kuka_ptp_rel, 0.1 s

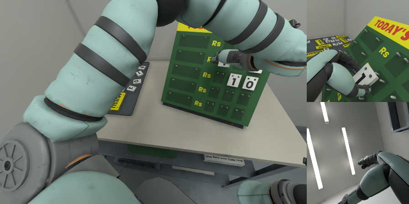R joints 10 11 -36 131 -134 -68 -128, 289 -114 315, 15 44 89, 5 -90 44, 81, tips 13 -10 103, 18 89 104, 3 90 105. L joints 131 28 -117 84 -135 119 -27, 603 117 226, 74 18 -65, 25 -97 1, 33, tips 13 -16 104, 18 -61 105, 4 -61 105. Torso joints 214. Base. Head 39 42. Camera 141 52 483, 46 47 -75, 62 -78 -10

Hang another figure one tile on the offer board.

L: PTP_REL {A1 -0.22, A2 -0.11, A3 -0.04, A4 -0.25, A5 -0.27, A6 -0.58, A7 -0.15}
L: GRIP(18.2)
